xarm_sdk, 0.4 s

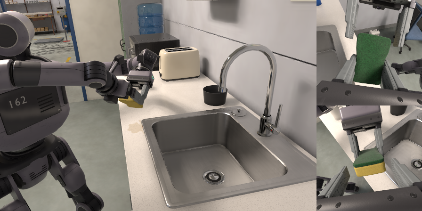R 457 173 1108, -19 74 -64, 97 23 -2, 94. L 446 225 1079, 20 -80 -57, -97 -24 0, 55. Camera 1002 -413 1426, -52 75 -41, 83 55 -5
right.set_servo_cartesian([457.1, 173.3, 1108.4, -178.6, -50.0, 102.4])
right.set_gripper_position(850)
left.set_servo_cartesian([446.1, 225.4, 1079.5, -179.9, -55.2, -76.2])
left.set_gripper_position(497)

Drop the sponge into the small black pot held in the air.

right.set_servo_cartesian([453.6, 193.5, 1094.4, -178.7, -50.0, 102.3])
left.set_servo_cartesian([445.9, 225.5, 1079.6, -179.9, -55.2, -76.2])
left.set_gripper_position(486)
